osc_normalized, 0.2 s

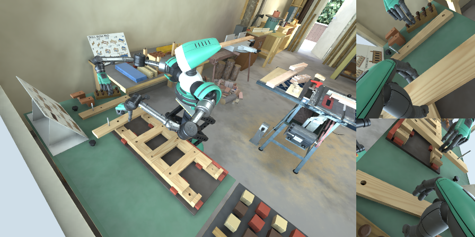R 592 -283 96, 0 0 -100, -12 99 0, 60, tips 15 11 124, 23 88 126, 6 85 125, -10 40 65, -21 39 59. L 577 54 112, 2 0 -100, -27 96 -1, 51, tips 16 -13 124, 24 -79 125, 6 -79 125, -10 -42 56, -22 -42 51. Base. Camera 830 851 849, -49 -58 -65, -84 52 16

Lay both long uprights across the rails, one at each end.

[0.097, 0.204, -0.084, 0.001, 0.011, 0.163, -0.38, 0.000, -0.011, 0.000, 0.001, -0.007, 0.000, 0.000, 0.008, 0.004, 0.000, 0.000, 0.006, 0.000, 0.000, 0.000, -0.023, 0.277, 0.094, -0.004, -0.009, 0.041, 0.24, 0.000, 0.000, 0.000, 0.000, 0.000, 0.000, 0.000, 0.000, 0.000, -0.002, -0.006, -0.002, 0.000, 0.000, 0.000, 0.000, 0.000, 0.000]
